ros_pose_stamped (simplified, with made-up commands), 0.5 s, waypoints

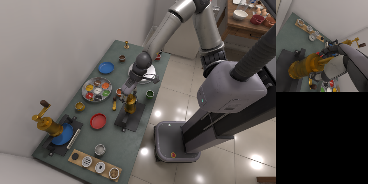R 471 -7 1073, 0 0 -100, 73 69 0, 50, tips 12 8 105, 20 71 105, 5 71 106, -8 34 55. Base. Camera 445 327 1652, -2 -54 -84, -100 0 3
pose: {position: {x: 0.4707, y: -0.0070, z: 1.0730}, orientation: {x: -0.396, y: -0.918, z: 0.001, w: 0.001}}
gripper: {position: 0.0500}
thumb: {thumb_x: 0.0120, thumb_y: 0.0083, thumb_z: 0.1046}
index: {index_x: 0.0203, index_y: 0.0709, index_z: 0.1054}
middle: {middle_x: 0.0051, middle_y: 0.0709, middle_z: 0.1056}
ring: {ring_x: -0.0082, ring_y: 0.0341, ring_z: 0.0551}
base: {forward: 0.0000, left: 0.0000, turn_left: 0.000}

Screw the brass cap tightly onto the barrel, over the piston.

pose: {position: {x: 0.4706, y: -0.0074, z: 1.0729}, orientation: {x: -0.154, y: -0.988, z: 0.000, w: -0.002}}
gripper: {position: 0.0505}
thumb: {thumb_x: 0.0122, thumb_y: 0.0082, thumb_z: 0.1046}
index: {index_x: 0.0203, index_y: 0.0720, index_z: 0.1055}
middle: {middle_x: 0.0051, middle_y: 0.0713, middle_z: 0.1056}
ring: {ring_x: -0.0081, ring_y: 0.0340, ring_z: 0.0550}
base: {forward: 0.0000, left: 0.0001, turn_left: 0.000}
